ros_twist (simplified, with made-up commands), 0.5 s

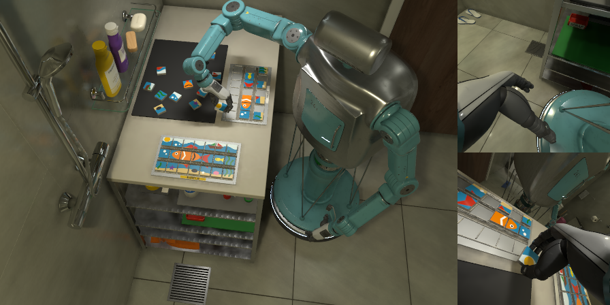R 351 -351 864, 1 0 -100, -47 89 0, 36, tips 15 20 124, 21 71 125, 4 71 125. L 213 190 472, -42 -51 -75, -87 -3 50, 96, tips 15 12 123, 21 -106 124, 4 -106 125. Base. Camera 954 572 2219, -31 -44 -84, -82 57 0

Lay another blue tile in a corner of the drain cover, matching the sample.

right_twist: {linear: {x: -0.057, y: 0.046, z: -0.036}, angular: {x: 0.00, y: 0.01, z: 0.63}}
right_gripper: {position: 0.021}
right_thumb: {thumb_x: 0.000, thumb_y: 0.000, thumb_z: 0.000}
right_index: {index_x: 0.000, index_y: 0.000, index_z: 0.000}
right_middle: {middle_x: 0.000, middle_y: 0.000, middle_z: 0.000}
left_twist: {linear: {x: 0.000, y: 0.000, z: 0.000}, angular: {x: 0.00, y: 0.00, z: 0.00}}
left_gripper: {position: 0.096}
left_thumb: {thumb_x: 0.000, thumb_y: 0.000, thumb_z: 0.000}
left_index: {index_x: 0.000, index_y: 0.000, index_z: 0.000}
left_middle: {middle_x: 0.000, middle_y: 0.000, middle_z: 0.000}
cmd_vel: {linear: {x: 0.000, y: 0.000}, angular: {z: 0.000}}
